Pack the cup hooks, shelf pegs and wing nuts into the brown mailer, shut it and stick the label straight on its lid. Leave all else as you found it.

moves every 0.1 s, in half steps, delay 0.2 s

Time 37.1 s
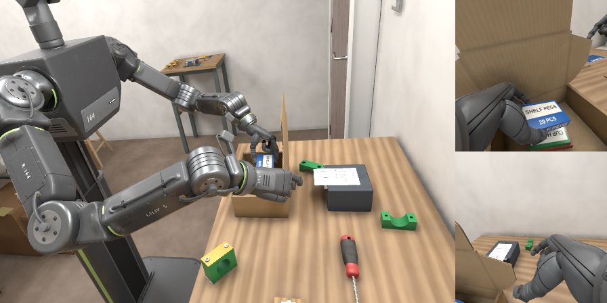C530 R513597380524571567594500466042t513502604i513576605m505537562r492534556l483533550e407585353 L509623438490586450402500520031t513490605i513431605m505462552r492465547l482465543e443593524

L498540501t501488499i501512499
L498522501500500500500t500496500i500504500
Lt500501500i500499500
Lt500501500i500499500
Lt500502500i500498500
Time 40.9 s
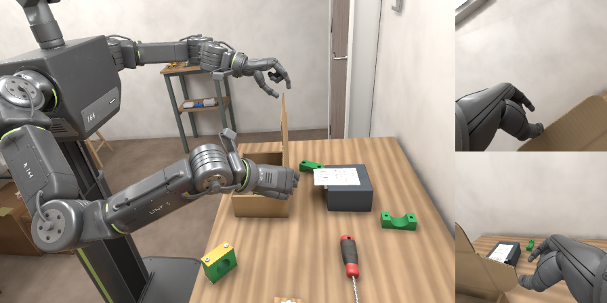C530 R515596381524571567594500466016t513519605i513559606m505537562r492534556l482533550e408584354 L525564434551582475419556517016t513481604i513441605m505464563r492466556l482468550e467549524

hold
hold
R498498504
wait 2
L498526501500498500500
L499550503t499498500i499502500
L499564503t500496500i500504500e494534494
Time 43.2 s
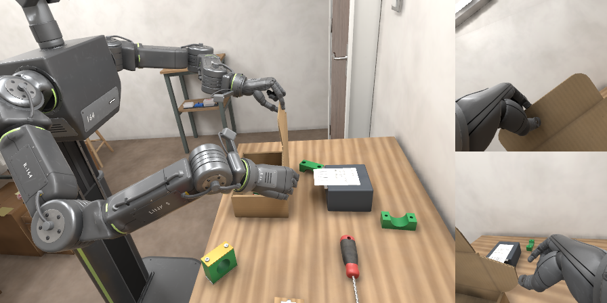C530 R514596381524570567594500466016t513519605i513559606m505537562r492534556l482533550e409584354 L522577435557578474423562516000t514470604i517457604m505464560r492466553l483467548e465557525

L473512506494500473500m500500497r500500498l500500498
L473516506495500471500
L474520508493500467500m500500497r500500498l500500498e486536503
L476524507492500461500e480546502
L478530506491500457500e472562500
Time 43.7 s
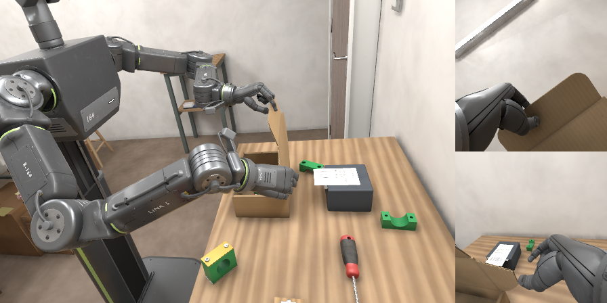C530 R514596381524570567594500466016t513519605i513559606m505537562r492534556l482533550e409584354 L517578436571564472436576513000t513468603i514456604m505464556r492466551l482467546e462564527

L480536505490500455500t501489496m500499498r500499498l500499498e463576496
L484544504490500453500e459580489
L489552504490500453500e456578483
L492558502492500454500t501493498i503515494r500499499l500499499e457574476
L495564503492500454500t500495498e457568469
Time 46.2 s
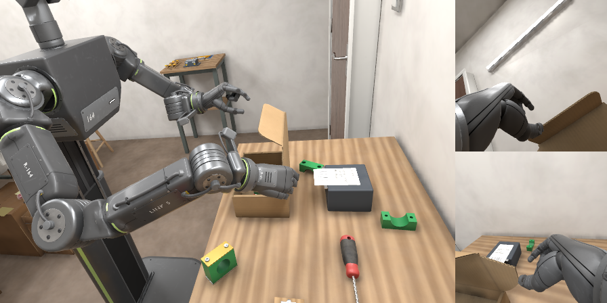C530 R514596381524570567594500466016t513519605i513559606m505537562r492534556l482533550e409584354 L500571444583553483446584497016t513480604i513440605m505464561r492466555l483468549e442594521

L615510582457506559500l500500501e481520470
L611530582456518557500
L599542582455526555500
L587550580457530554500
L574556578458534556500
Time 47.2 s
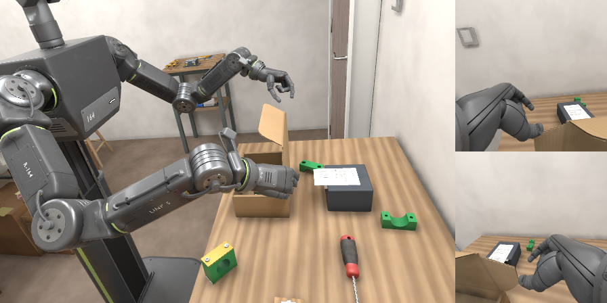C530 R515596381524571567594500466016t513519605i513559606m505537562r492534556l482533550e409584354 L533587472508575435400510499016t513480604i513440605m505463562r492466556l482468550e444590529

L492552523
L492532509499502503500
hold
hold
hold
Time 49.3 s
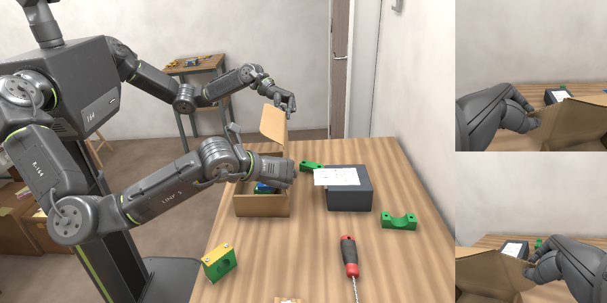C530 R517599393525571566593500464000t513532604i514543605m505537560r492534553l482533548e411588359 L532600466498570429400500503000t513470604i514459605m505463562r492466555l482468549e442593526

R472508511508550493500t500507498i501492497m500500497r500500498l500500498 L469508499492452498500t501486495i501509495m500500497r500500498l501500498
R472510516508552493500t501509497i502490496r500500498l500500498 L470508496489450497500i501511494r500500498
R472510520509552492500t501510497i502488495m500500498r500500498 L467508494486448496500t501490496m500500497r500500498l500500498
R471510526512552489500t502511497i502487495m500500498r500500498l500501498 L465510490485448494500e435544450
R469510531513550486500t503511496i502485493m500500498r500501498 L462510485484450493500t503491497m500500498r500500498l500500498e439538461
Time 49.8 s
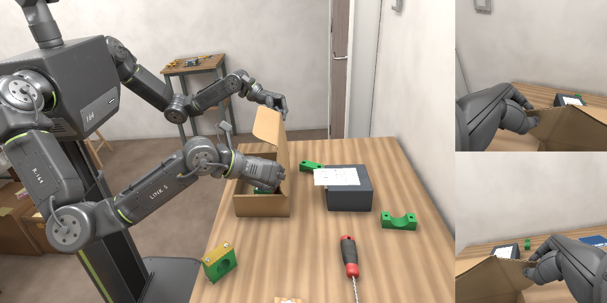C530 R512600394548566557577500436000t512533603i514544605m505537556r492534550l482533546e403598368 L527600467522566428404500471000t512467603i514457605m505463557r492466551l483468546e430603520

R469510538513548483500i503485493m500501498 L458510478482452489500m500500498r500500498l500499498e442530471
R472510544512544481500l500501499e466544598 L458510471481456488500e446526469
R477510548512542481500t503508497i502484493r499501499e471532583 L460510465480460486500t503494498m500499498r499499498e446522462
R481512548511538480500e478522567 L463512463480464486500e453518458
R484512546510534481500e485516555 L467512461482468485500e458514459
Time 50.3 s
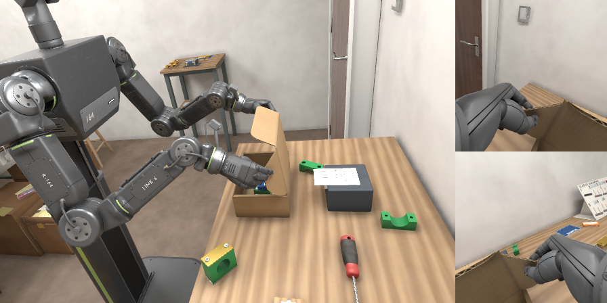C530 R507601399573555542550499413000t512535603i514545605m505538553r492534548l482534544e395609386 L520601464551555434421501439000t512466603i514455605m505463554r492466549l482467544e418610513

R490512543508528482500e491510544 L472512463486472487500e467510461
R493510541506524485500e497508539 L478510464489476488500e476508461
R496510537505518488500e500504532 L482508469492480491500t499490497r500499499l500499499e484504468
R496508534504514491500e504502523 L486506471493486492500e491502475
R500506528502508495500t498511496r500501499e506500515 L491504475495492496500e497500483
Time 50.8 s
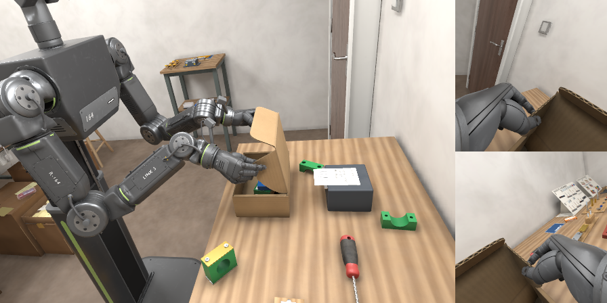C530 R504602407587543526529500404000t514533604i514546605m505538553r491535548l482535543e393611395 L514603458570542443437500423000t515468604i514456605m505462552r491466548l482466544e411612505

Re506500506 Le501500490
R502504512502500499500
R501504511t497509497i504480492 L499502489
Lt497492497i503517493r500499500l500499500
hold
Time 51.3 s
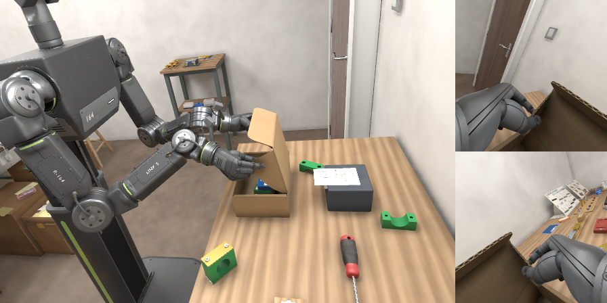C530 R504603409590539520522499402000t515534604i513549606m505538553r491536547l482535543e394611397 L513603456575539447442500419000t515468604i513453605m505462552r492465547l482465543e410612503

hold
hold
hold
R492512509502494496500t497509497e489500481 L488510495498504497500e497500523
R478522510503492494500t496507498i503481493e475502475 L477520499496506493500t497494498i501517493e493502545
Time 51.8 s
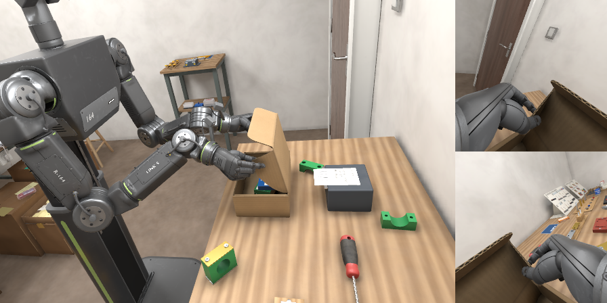C530 R504603410590539520522500402000t514533604i513549606m505538553r491536547l482535543e394611397 L513603456575540447442500419000t515468604i516452606m505462552r492464547l482465543e410612503

R469532511502492492500t496506498i503482493e460506474 L468528504493508492500t496495498i500516494e489502561
R465536508504490491500i501483494 L466534505492510491500i499515494e487500567
R466538505503488489500t498507498i496484494 L466540510493512492500t498495499e480500562
R466542501503488489500t501507498 L468544513493512492500t501495499e473500554
R469544497502488492500 L469544515493512492500t503495499i501513495e466500542
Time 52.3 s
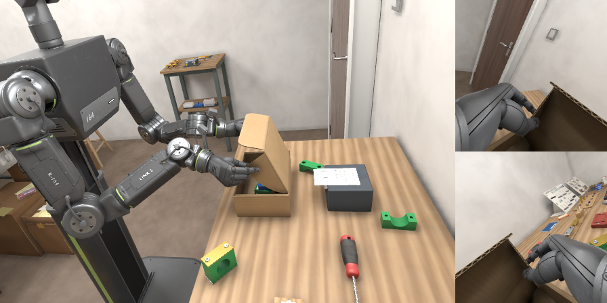C530 R498608410591533524525500403000t510532604i514548606m505538553r491536547l482535543e386612392 L507608457575533443439500421000t511470604i515453606m505462552r492464547l482465543e407612514

R470544496502488492500t502505499i501489496 L474544515494512494500t502494498e460502527
R475544496502490492500t501502500i500496499 L477542513494510494500e462502519
R479540496503490494500t499499500i499502500 L482540513495510496500
R485530497i499503500 L488528507
R489516497t499498500i499503500 L493516504499504498500
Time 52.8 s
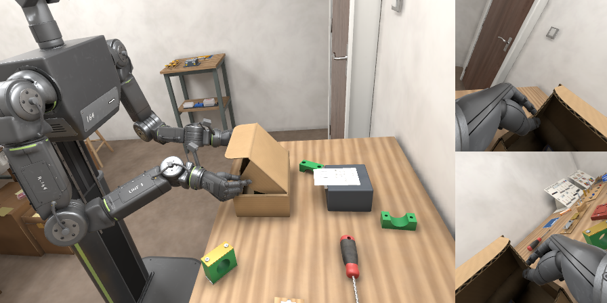C530 R493617410591527531532500405000t510530605i515548606m505538553r491536547l482535543e377613388 L503617460572527436434500425000t512470604i516456605m505462552r492464547l482465543e400613520

R491504500t500497500i500502500
R489500501t500494500i499506500m500500501r500499501l500500501
R480500502t502489500i499511499m500501503r500498503l500499503
R472498500t502485500i499515498m500499504r500499505
R464498488t502483500i499515499m500498506l501498503
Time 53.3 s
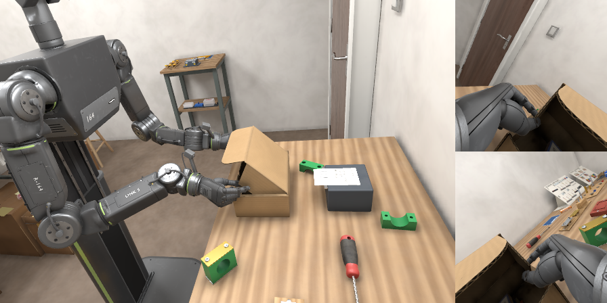C530 R490619410591526533534500406010t510525605i513556606m505538554r491535548l482535544e375612387 L502619461572526435433500426000t513470604i516458604m505462552r492464547l482465543e399613521

R460494474t502482500i500515500m500498506r500500502l501499503 Lt502493498i500507497
R458490455t501481500i500515500r500500502e458486459
R460480442501500497500t501482499i500515500m500500503e462480446
R473446444506494494500i500512499r500500502l500500502e474476434
R491412457509488492500r500500502e497472426
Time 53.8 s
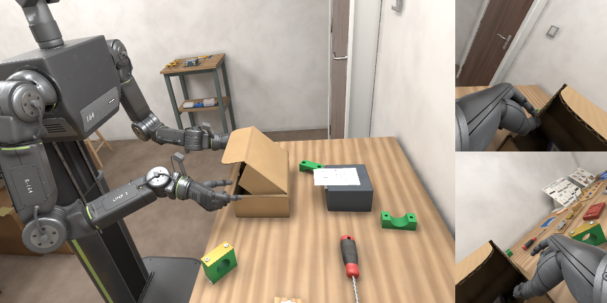C530 R482617403591526533534500406049t512497605i513581605m505536561r492534553l482533548e367610381 L502619461571526435433500426000t514470604i515458604m505462552r492464547l482465543e399613521

R527384475510478497500e545464410
R563378494508468507500r500500501e597452399 Lt500493498
R600410519501458527500e647438403
R621452539494452547500e678424425
R626494555488452560500e685420457 Li501506498
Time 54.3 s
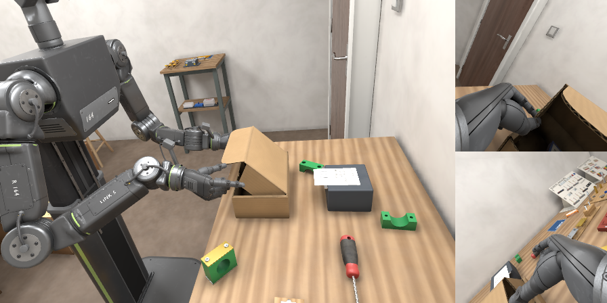C530 R490597399583526549549507413058t513491604i513586605m505536562r492534555l482533550e379602363 L502619460572526435433500426000t514470604i515459604m505462552r492464547l482465543e399613521

R615520566486454568500
R600538575483458572500
R587548584481460573500
R572554590481460575500
R559558595481462575500e643418603 Lt499494498i500505498
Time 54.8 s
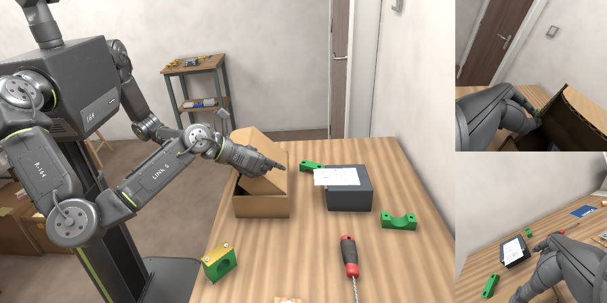C530 R513603413543562565566528430058t513491604i513586605m505536562r492534555l482533550e415588363 L502619460572526435433500426000t514471604i515458604m505462552r492464547l482465543e399613521

R542556591483466572500e628408609 Lt499496499i500502499m500501502r500500501l500501501
R528552578485472563500e609404611 Lt499497500i500501500
R512540553487478551500e578420596 Lt500499500i501500500m500500501
R503530533491486537500e552438576 L496500500t500499500m500499499r500500499l500499499
R497518515494492522500 L492500502t501500499i500499500l500499499
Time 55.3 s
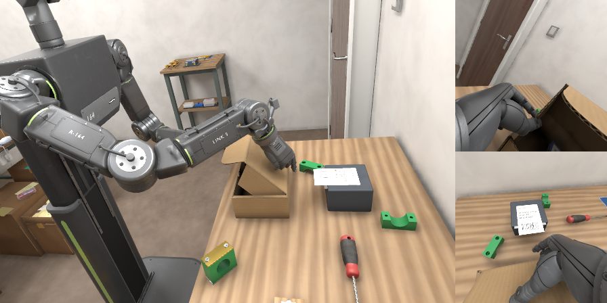C530 R521615431492578562561553441058t513491604i513586605m505537562r492534555l482533550e440570384 L502619461571526435433500426000t513472605i514458605m505463554r492464548l481465544e398612521

Rt498501500 L489498501t501500499i500498500
L481498504t500501499i499498500
Rt497503501 L474498510t500505500i499492500m500501501r500500501l500500501
L469496522t499511500i498484500m500501504r500502503l500501502
Rt496504501 L472492536t499515500i498480500m500501506r500502505l501502504
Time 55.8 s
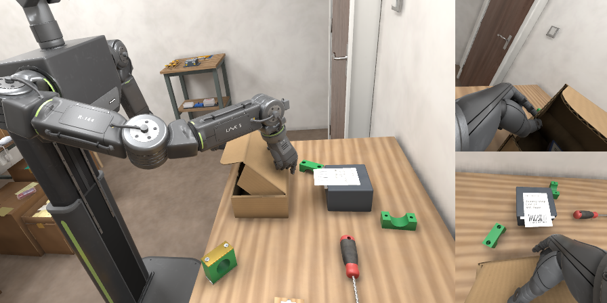C530 R520617432482578560557558442060t515489603i513586605m505536562r492534555l482533550e444565390 L499619461571526435433500426004t514475604i514454605m505462553r492464547l481465543e396613522

L479490556t499517500i499479501m500500503r500501503l501502505
Rt495504501 L483482567502502499500t500518500i500481501m500500505r500500502e486480568
Rt495505501 L469456554504516495500t500518500i500482500r500500502l500500502e494466595
L450426526511534491500i500487500m500501504l500500501e509450617
Rt495505501 L441404476521552493500t500506500r500500502l500500501e544440618
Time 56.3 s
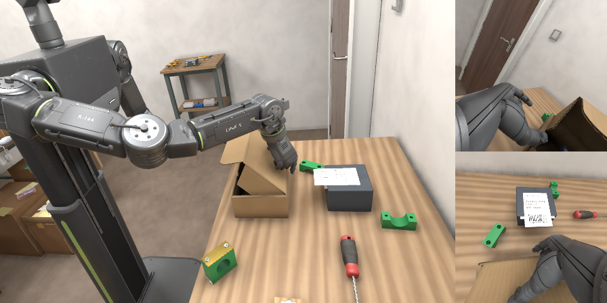C530 R520617432482578560557558442059t514490603i513586605m505536562r492534555l482533550e444565390 L494616472570526433431501428043t513499605i513424606m505463560r492466552l482467548e392609534

L438398432530562497500m500500501r500500502e587438598
Rt495505501 L445412391540562505500e633448551
Rt495505501 L452434366547558515500r500500502l501500501
L448464359552550526500
L441488363551542533500
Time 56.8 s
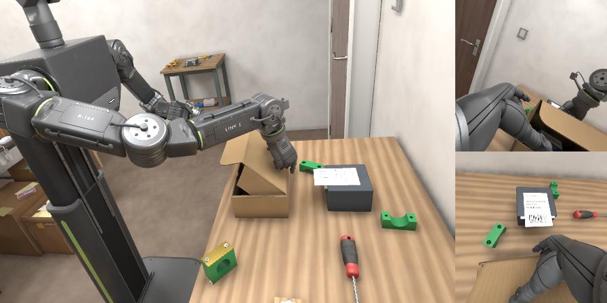C530 R520617433482578560557558442059t513490604i513586605m505536562r492534555l482533550e444565390 L482598458540543419409512461053t513505605i513416606m505463562r492466555l482467549e410599549

Rt496506501 L438500383543530531500e600510393
L444504410533522525500
L461502444
L480502472509506508500
L492500491
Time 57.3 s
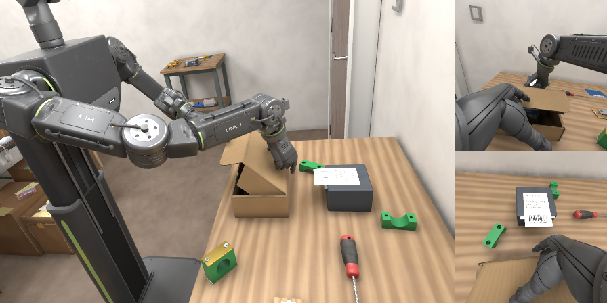C530 R520617432482578560557558442057t513492604i513586605m505536562r492534555l482533550e444565390 L471598436514569429402501482053t513505605i513416606m505463562r492466556l482467550e428601531

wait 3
Rt496504500
hold
L499500498
Rt496504500 L498500497
hold
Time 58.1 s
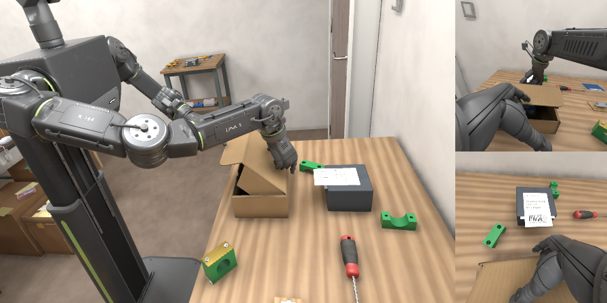C530 R520617433482578560557558442057t512492603i513586605m505536562r492534555l482533550e444565390 L470598435512570430401500483053t513505605i513416606m505463562r492466556l482467550e429601529

Rt496504500
hold
hold
hold
hold
Rt497502500
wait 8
Rt497502500
hold
hold
hold
hold
Rt498502500
hold
hold
hold
Rt498502501
hold
hold
R493502499499500507500t498502500 L504506495
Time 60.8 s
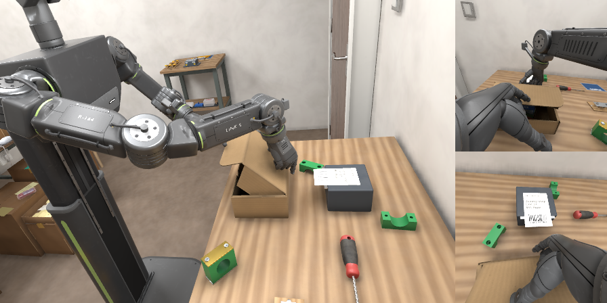C530 R520617432482578560557558442055t513494604i513586605m505536562r492534555l482533550e444565390 L470599435512570430401500483053t513505605i513416606m505463562r492466556l482467550e429601529

R491502496500502516500t497502500e510476522 L509514492
R488502495e513478515 L513528490497496499500
R490500494499502510500e507482508 L513542490496492500500
R491500496498502501500e501492493 L512550489495486498500
R489502497497502495500e499498482 L514554488494484497500
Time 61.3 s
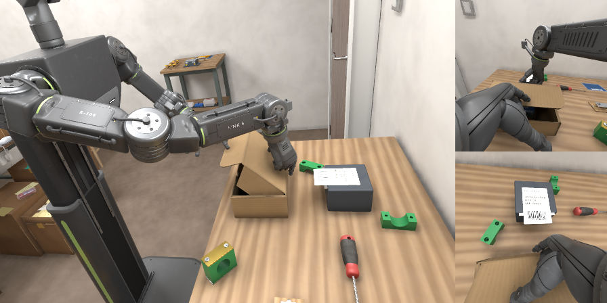C530 R519618432476577560552562441054t513495604i513586605m505536562r492534555l482533550e446562392 L473603433513569429402500481052t513505605i513417606m505463562r492466556l482467550e428602528

R490502499498500492500e497500479 L518548487492484498500i500500499
R492502498498500492500e496500481 L521542488492484498500
R495502498498500492500e498498485 L524530489493486499500
R496502500498500492500e496496484 L522524490495488498500i500497499
R494502501498500488500 L517520493
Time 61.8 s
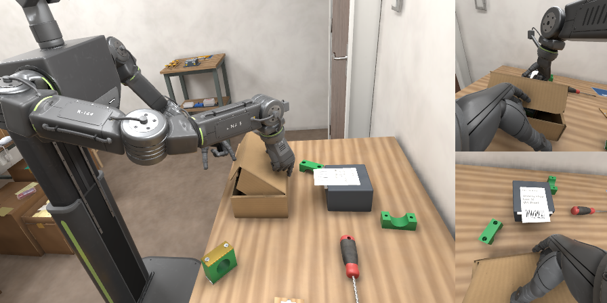C530 R518618432480579559554559440054t512495604i513586605m505536562r492534555l482533550e445562388 L477612431522565428404500470051t513505605i513419605m505463562r492466556l482467550e423606525

R493504499497500483500 L511522496
R489508501494500473500t499501500 L503528498i500495500
R487510501492500465500 L496534500
R486512503492500461500 L488538502i500494499
R484512504493498460500 L483538503i501494498e484504509
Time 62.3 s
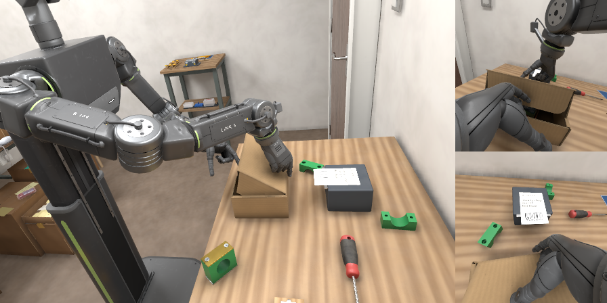C530 R518619432490582557560550438055t513494604i513586605m505537562r492534555l482533550e443562383 L479617430525564428405500467051t513505605i512419606m505463562r492466556l482467550e421606523

R488512507495496464500 L478526506i501493498e485504511
R491512508495496466500 L473510509e486502512
R492512507495496466500t496502500 L471494518
R492514507494494465500 L472482527
R493514504494494462500 L472476539
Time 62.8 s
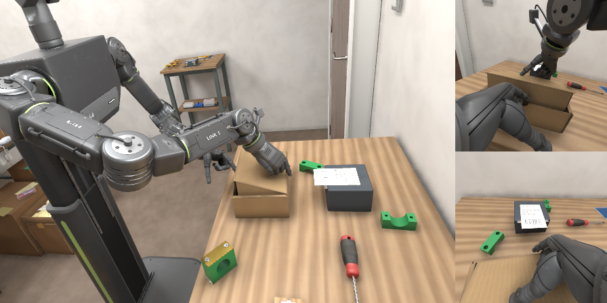C530 R516621432512584553573529438056t514493604i513586605m505536562r492534555l482533550e438567373 L475622431525564428406500467054t513505605i512415605m505463562r492466556l482467550e417608526

R493516504493496460500 L472472544i500503501
R492516502492498461500 L474468547
R493516504494498465500 L475468544i499504501
R495512503495498475500 L484478532
R498504501t497502500 Li500501500
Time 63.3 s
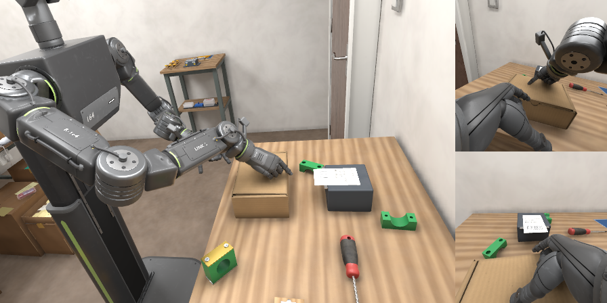C530 R516624432532581550579506439055t513494604i513586605m505536562r492534555l482533550e433574370 L469616440525564428405500467053t513505605i513415605m505463562r492466556l482467550e414606535

R498496501 L496496505
R501484502498502497500
R501472502
R500466500 L498498501
R497474499t501497501
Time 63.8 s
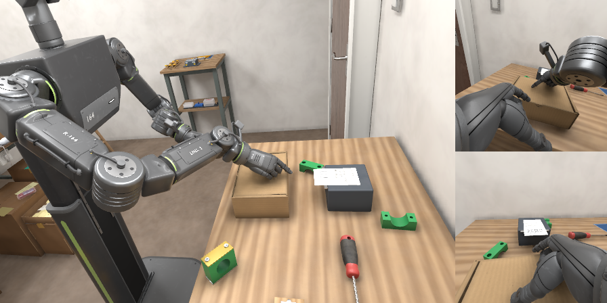C530 R516622433537579549579501439054t511495604i513586605m505536562r492534555l482533550e432575369 L468615442525564428405500467053t513505605i513416605m505463562r492466556l482467550e413605537

Rt502496500
R498494501
Rt502498500
R498498501
hold
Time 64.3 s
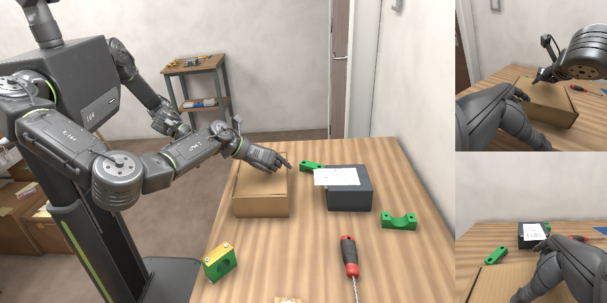C530 R516619432537579549579500439058t512491604i513586605m505536562r492534555l482533550e432573369 L468615442525564428405500467053t513505605i513416605m505463562r492466556l482467550e413605537

hold
hold
R497498499
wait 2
R510490485489492493500 L527496503506512503500e544480512
R524480473477486483500 L560492508515526506500e580458524
R541480458460480474500 L601490516523544508500e617426540
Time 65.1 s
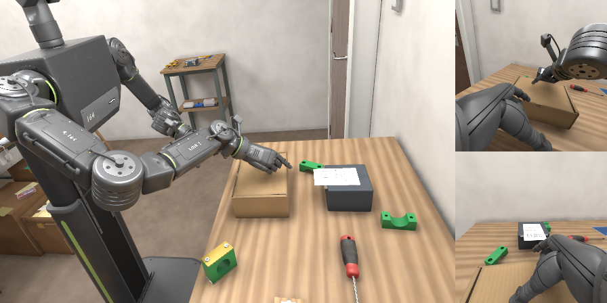C530 R516619432538579548580499440058t513491604i513586605m505536562r492534555l482533550e432573368 L469615442524565428405500469053t513505605i513416605m505463562r492466556l482467550e414604537

R553486452447478468500 L629488526526558509500e631398545
R555490455436480465500 L648484534520568503500e630378546
R549488465429484464500t500502501i500497501 L655478539510572494500e616372535
R542486481428490470500t500507501i500491501 L650474542498568480500e592386521
R539482492430494473500t500512501i500488501 L640472540489556469500
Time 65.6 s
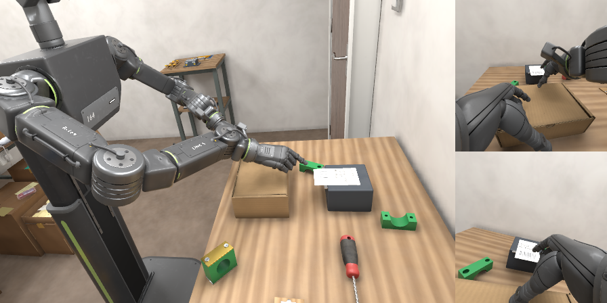C530 R527616422550584523583461460058t513491604i513586605m505537562r492534555l482533550e434569369 L494614447492576436401498511053t513505605i513416605m505463562r492466556l482467550e440585545

R535482496438498480500i500490499 L624474536485538465500
R532484496451502486500t500508499i500492499 L603480527486522467500
R523488496468502493500t500505499i500490500e520488535 L567486517490510478500
R510492497484502495500t500508499i500487500
Rt500510500i500488500
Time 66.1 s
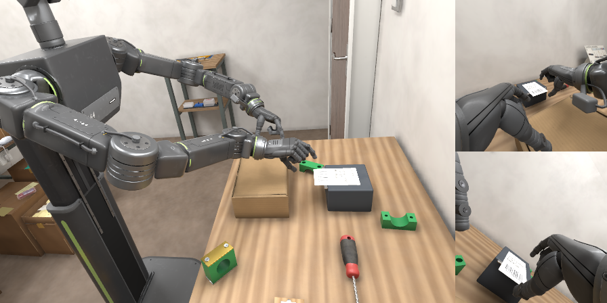C530 R535613420561579489577438483036t513505605i513569605m505537562r492534555l482533550e440567377 L518610453488573433409519538053t513505605i513416605m505463562r492466556l482467550e450572544

Rt500510500i500495500
R497498499t500510500i500497500
Rt500501499i500496499 L497500499
Rt499500500i500498500
Rt500503500
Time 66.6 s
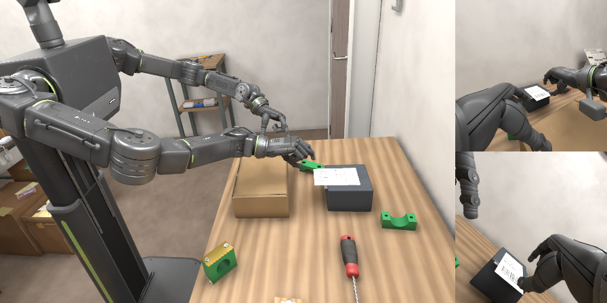C530 R536612420562578487576437485017t513518604i513558605m505536562r492534555l482533550e440567378 L519610454489573433410521538053t513505605i513416605m505463562r492466556l482467550e450573544

R499504498t500504500i500498500
R502516499501500502500i499500500
R503526498t500503499i500497499
R504532500501500502500t500501500i500501500
R504536500501500502500i500501500
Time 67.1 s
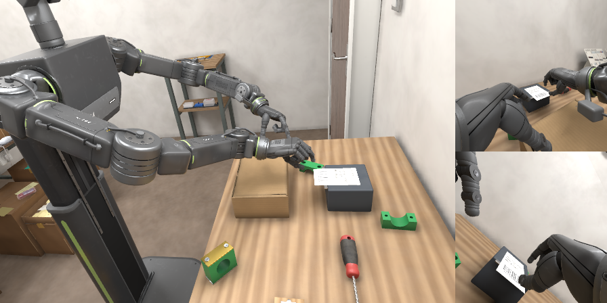C530 R536615420561578487576437484014t513520604i513556605m505536562r492534555l482533550e440568379 L519610454489573433410521538053t513505605i513416605m505463562r492466556l482467550e450573544

R506536499
R510534497
R514532497
R518524495499500494500t500505500i500496500
R522514494497500486500
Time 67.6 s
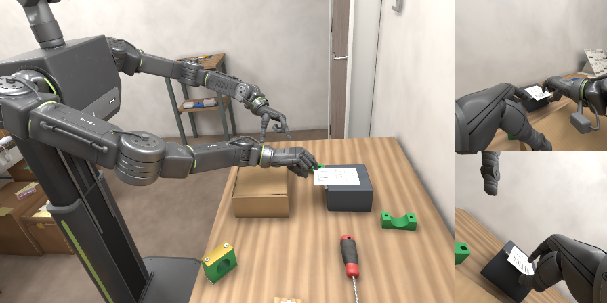C530 R539623419561579487577438484014t513521604i513557605m505537562r492534555l482533550e440572385 L519610454489573433410521538053t513505605i513416605m505463562r492466556l482467550e450573544

R522506494496500484500i500496500
Rt499504500i500495500
R503498498499500494500t499504500
Ri501495500
R497498499t500504500i501495500
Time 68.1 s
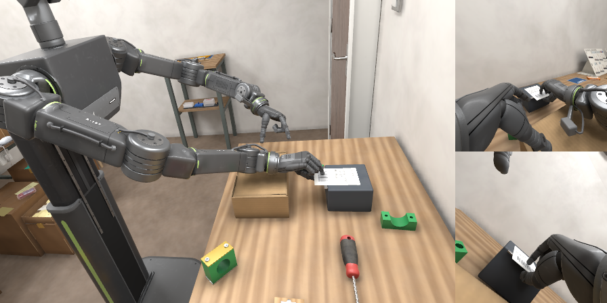C530 R543625419566574486572432486004t513527604i513551605m505537562r492534555l482533550e440574391 L519610454489573433410521538053t513505605i513416605m505463562r492466556l482467550e450573544

Rt500504500i500495500
Rt500504500i500497500
R499496498t501506500i500500499
R505482497t501505498i501494498
R513464495t502509497i502490497m500500498r500500498l500500498e511478496
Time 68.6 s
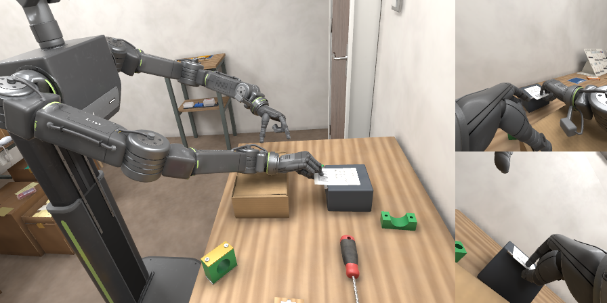C530 R543625419567573486572432486000t512529605i513548606m505537562r492534555l482533550e440574391 L519610454489573433410521538053t513505605i513416605m505463562r492466556l482467550e450573544

R523442492t502509497i502490497m500500497l501500498e517466493
R527426491t501506498r500500498e519460489
R527414491m500500497r500500498l501501498e517456486
R526410492r500500498e515456487
R522408494i500495498m500500497r500500498l500500498e516454488
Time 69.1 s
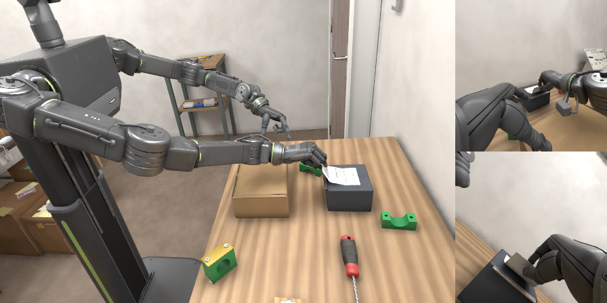C530 R548613418567573486572432485000t513534604i515542604m505537559r492534553l483533548e443568388 L520610454489573433410521538053t513505605i513416605m505463562r492466556l482467550e450573544

R516410496502498499500r500500498l500500498
R492426502499482498500i500496499m500500497r500500498
R460444511498462497500r500500498l500500498
R429466517498444497500r500501498l500501499
R411484521498432497500e452484387
